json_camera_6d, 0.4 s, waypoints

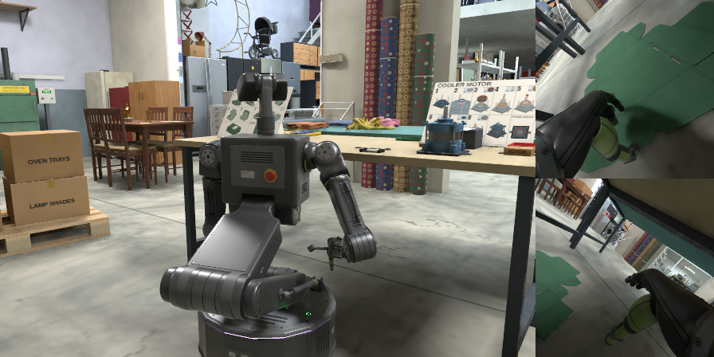R 278 338 1801, 7 72 69, 10 -69 72, 96, tips 15 -12 123, 21 106 124, 4 106 125, -13 107 122, -28 105 102. L -112 606 1996, 2 98 20, -31 20 -93, 46, tips 14 -4 121, 15 -87 122, 6 -44 75, -10 -40 66, -21 -39 60. Base. Camera 968, -1 -98 -18
{"right": {"position": [0.278, 0.338, 1.801], "rotation": [-0.992, -0.015, 0.123, 0.100, -0.692, 0.715], "gripper": 0.096, "thumb": [0.015, -0.012, 0.123], "index": [0.021, 0.106, 0.124], "middle": [0.004, 0.106, 0.125], "ring": [-0.013, 0.107, 0.122], "little": [-0.028, 0.105, 0.102]}, "left": {"position": [-0.112, 0.606, 1.996], "rotation": [0.952, 0.043, -0.304, -0.306, 0.198, -0.931], "gripper": 0.046, "thumb": [0.014, -0.004, 0.121], "index": [0.015, -0.087, 0.122], "middle": [0.006, -0.044, 0.075], "ring": [-0.010, -0.040, 0.066], "little": [-0.021, -0.039, 0.060]}, "base": [0.000, 0.000, 0.000]}

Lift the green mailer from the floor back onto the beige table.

{"right": {"position": [0.278, 0.338, 1.801], "rotation": [-0.992, -0.014, 0.124, 0.099, -0.691, 0.716], "gripper": 0.096, "thumb": [0.015, -0.012, 0.123], "index": [0.021, 0.106, 0.124], "middle": [0.004, 0.106, 0.125], "ring": [-0.013, 0.107, 0.122], "little": [-0.028, 0.105, 0.102]}, "left": {"position": [-0.111, 0.610, 1.994], "rotation": [0.952, 0.042, -0.303, -0.305, 0.201, -0.931], "gripper": 0.040, "thumb": [0.015, -0.007, 0.121], "index": [0.015, -0.080, 0.109], "middle": [0.006, -0.044, 0.074], "ring": [-0.010, -0.040, 0.066], "little": [-0.020, -0.039, 0.060]}, "base": [0.000, 0.000, 0.000]}
